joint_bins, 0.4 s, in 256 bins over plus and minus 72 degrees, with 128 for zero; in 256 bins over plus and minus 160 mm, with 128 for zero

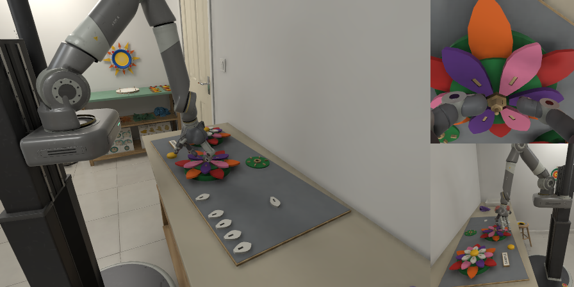R joints -28 38 -5 133 111 14 135, 455 207 84, 18 22 -96, -66 75 5, 35, tips 0 -31 158, 30 122 159, 0 28 160, -30 122 159. Torso joints 861. Base. Camera 362 -762 563, 15 91 -39, 98 -18 -3

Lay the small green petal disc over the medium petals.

140 128 135 121 69 129 158 55 128 130 129 128 128 127 128 129 128 128 129 127 127 128 128 128
